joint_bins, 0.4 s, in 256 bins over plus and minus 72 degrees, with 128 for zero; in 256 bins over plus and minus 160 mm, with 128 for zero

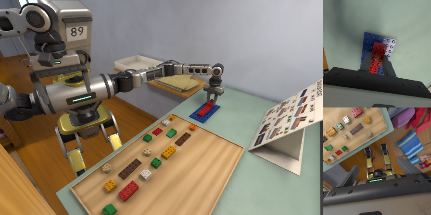R joints 157 20 -105 95 -27 97 -110, 270 -46 319, 0 0 -100, 0 -100 0, 110. L joints 87 97 -79 66 87 -97 -106, 271 683 44, 1 1 -100, 97 26 1, 30. Torso joints 217. Base. Camera 793 -50 563, -69 47 -56, 56 83 1

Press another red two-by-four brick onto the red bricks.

128 128 128 129 128 128 128 255 129 128 130 129 127 126 129 108 128 128 128 128
